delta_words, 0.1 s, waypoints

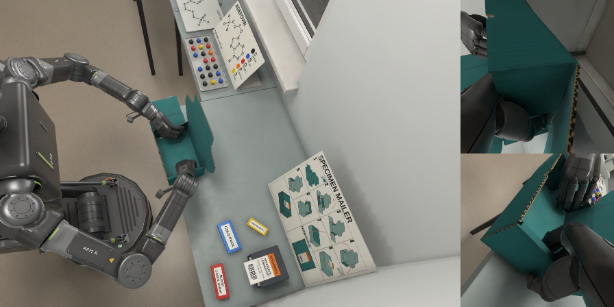R -56 1174 437, 26 96 8, -37 2 93, 21, tips 15 33 123, 21 69 125, 4 69 125, -12 66 121, -28 68 109. L -112 1179 641, 70 68 23, -32 0 95, 0, tips 16 -39 124, 21 -53 125, 4 -51 125, -13 -49 121, -28 -49 109. Base. Camera 1200, 9 90 42, 99 -10 0

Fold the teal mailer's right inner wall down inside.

R left 2 down 5 near 6 tipleft 1 close 21t504529487i500479494m501491497r500496499l500500500 L right 1 down 3 tipaway 0t499484494i499508497m501505498r501503499l500500500 B501500500
